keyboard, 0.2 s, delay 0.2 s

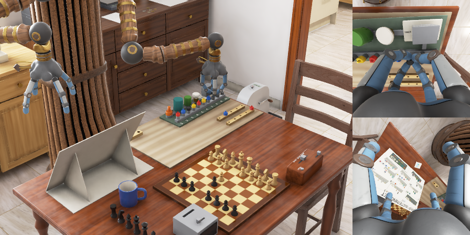R -509 953 1826, 0 100 0, 70 0 72, 195, tips 0 -110 179, 109 0 179, 0 109 179, -109 0 179. L 185 1210 2400, -1 100 0, 0 0 100, 15, tips 0 13 175, 15 5 175, -4 -21 176, -17 0 175. Base. Camera 2042, 0 49 87, 100 1 0

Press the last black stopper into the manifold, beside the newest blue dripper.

L> f4 w1 x15
